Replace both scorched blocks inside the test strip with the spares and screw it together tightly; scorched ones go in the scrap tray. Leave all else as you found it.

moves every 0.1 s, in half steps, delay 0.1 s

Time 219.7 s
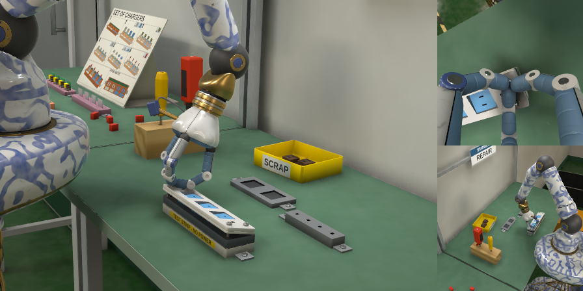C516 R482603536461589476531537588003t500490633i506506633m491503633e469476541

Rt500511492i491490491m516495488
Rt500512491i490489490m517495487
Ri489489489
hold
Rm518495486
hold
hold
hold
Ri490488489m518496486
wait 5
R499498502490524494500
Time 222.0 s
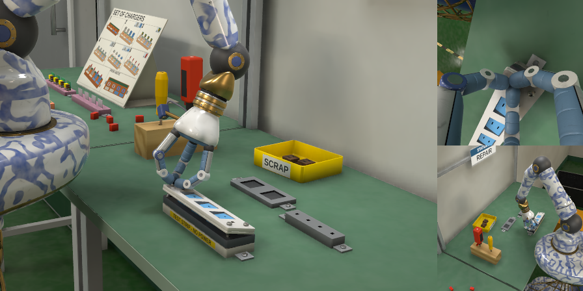C516 R482603536461589477584544532004t500490633i510502634m494508633e468475548

R501496503493514496500
Rm514489486
Rt500510492i484495486m513488487
Rt500509494i485495489m509490491
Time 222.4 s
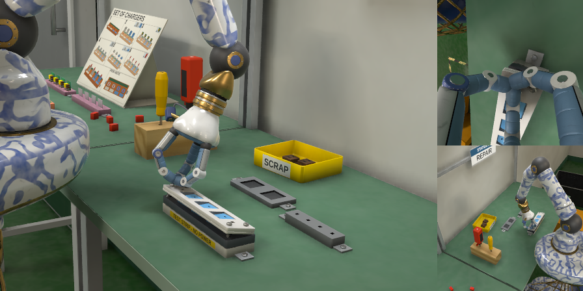C516 R482603536462589476590542514000t500494631i509501632m498506630e467475551

R500500500
hold
hold
hold
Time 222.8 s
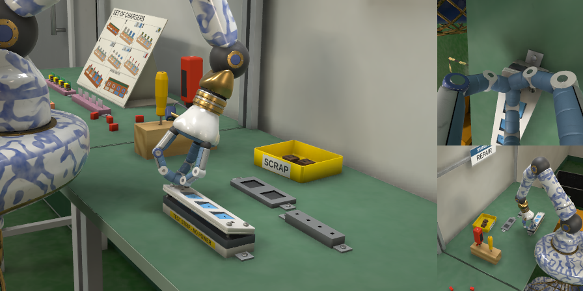C516 R482603537462589476590542514000t500494631i508501632m498505631e467475551

Rm509491491
Rt500504497i491499494m504494495
Rt500499500i496502499m499498500
Ri497503499m498498500
